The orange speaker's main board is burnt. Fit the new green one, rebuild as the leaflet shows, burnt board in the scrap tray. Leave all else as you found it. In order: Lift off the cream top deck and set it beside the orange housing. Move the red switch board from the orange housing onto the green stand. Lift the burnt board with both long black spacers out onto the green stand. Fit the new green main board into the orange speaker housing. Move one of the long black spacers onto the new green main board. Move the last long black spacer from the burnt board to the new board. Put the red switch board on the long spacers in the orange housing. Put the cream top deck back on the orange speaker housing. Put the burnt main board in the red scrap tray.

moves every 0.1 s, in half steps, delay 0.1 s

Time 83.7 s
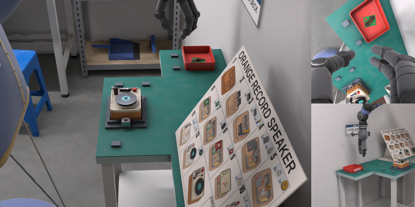C536 R519641540513599491582484444034t500471676i515528678m485528678e484513448

R482486495
R494494500
hold
hold
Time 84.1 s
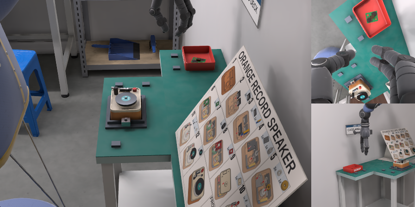C536 R516639538513599491582484444035t500471676i515528678m485528678e483510445

hold
hold
hold
R498498500
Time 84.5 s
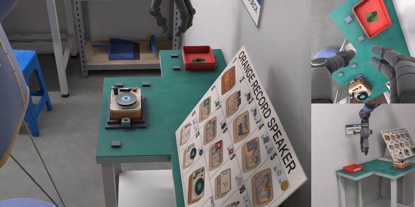C536 R516639538513599491582485444035t500471676i515528678m485528678e483510445

hold
hold
hold
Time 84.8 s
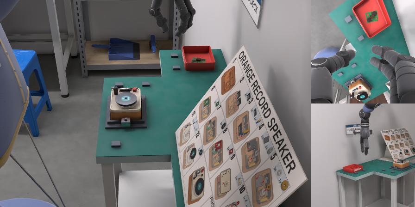C536 R516639538513599491582485444035t500471676i515528678m485528678e483510445

hold
hold
hold
hold
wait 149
done
